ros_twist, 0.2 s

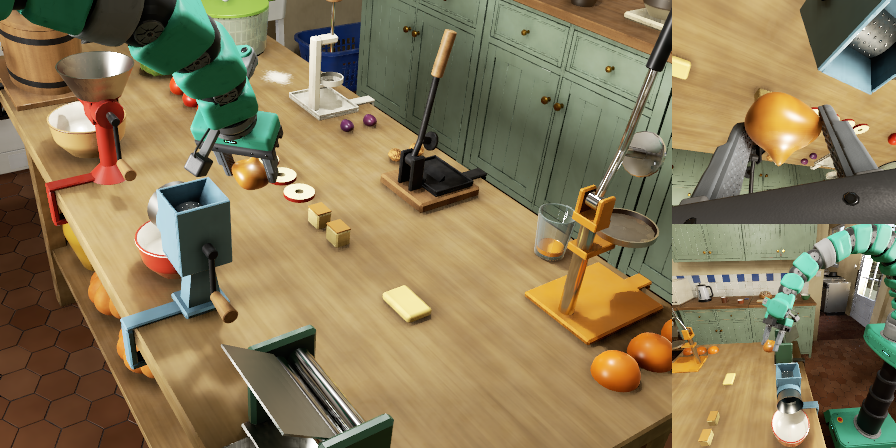R 713 155 277, 36 34 -87, -69 72 -1, 56. Camera 303 -703 808, 46 70 -55, 85 -52 4

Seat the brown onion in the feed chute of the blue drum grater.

twist: {linear: {x: -0.156, y: 0.163, z: -0.013}, angular: {x: 0.02, y: -0.02, z: 0.33}}
gripper: {position: 0.046}
